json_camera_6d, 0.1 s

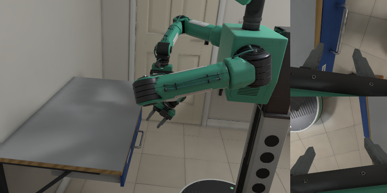R 90 -66 1509, -4 91 40, -98 -12 16, 100. L 44 136 1400, -57 72 40, 81 56 14, 60. Base. Camera 1523, 4 -91 -41
{"right": {"position": [0.090, -0.066, 1.509], "rotation": [-0.198, 0.389, -0.900, -0.979, -0.120, 0.163], "gripper": 0.100}, "left": {"position": [0.044, 0.136, 1.400], "rotation": [0.124, -0.403, 0.907, 0.814, 0.564, 0.139], "gripper": 0.060}, "base": [0.000, 0.000, 0.000]}

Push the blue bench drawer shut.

{"done": true}
